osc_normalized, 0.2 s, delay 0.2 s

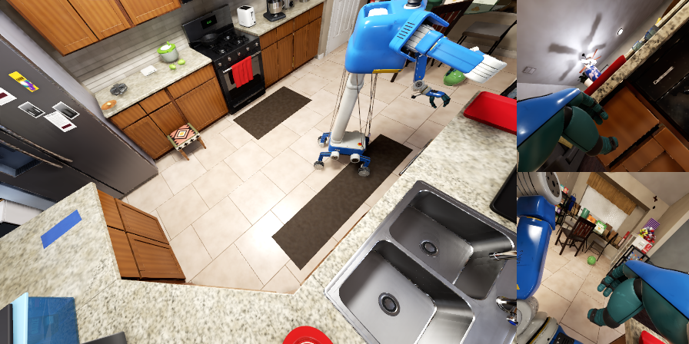R 465 41 331, 0 26 -97, 60 77 20, 36, tips 15 21 124, 21 72 125, 4 72 125. L 517 -38 117, 55 -36 -75, -62 42 -66, 36, tips 15 -21 124, 21 -72 125, 4 -72 125. Base. Camera -358 -1478 1155, -27 48 -84, 95 28 -15

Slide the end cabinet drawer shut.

done
